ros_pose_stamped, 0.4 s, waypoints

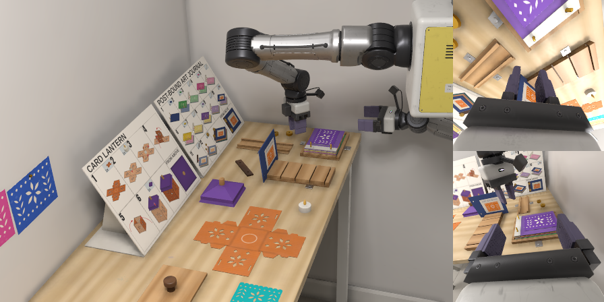R 323 251 950, 21 98 -6, 98 -21 0, 94. L 284 473 931, -3 -4 -100, -86 -51 4, 30. Base. Camera -1720 342 1937, 86 16 -47, 15 -99 -6
right_pose: {position: {x: 0.3234, y: 0.2507, z: 0.9505}, orientation: {x: -0.567, y: -0.458, z: -0.534, w: 0.428}}
right_gripper: {position: 0.0940}
left_pose: {position: {x: 0.2843, y: 0.4726, z: 0.9308}, orientation: {x: 0.868, y: -0.497, z: -0.002, w: 0.025}}
left_gripper: {position: 0.0297}
base: {forward: 0.0000, left: 0.0000, turn_left: 0.000}

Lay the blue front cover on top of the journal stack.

right_pose: {position: {x: 0.3234, y: 0.2506, z: 0.9504}, orientation: {x: -0.567, y: -0.458, z: -0.534, w: 0.428}}
left_pose: {position: {x: 0.2768, y: 0.5149, z: 0.9566}, orientation: {x: 0.956, y: -0.291, z: -0.005, w: 0.041}}
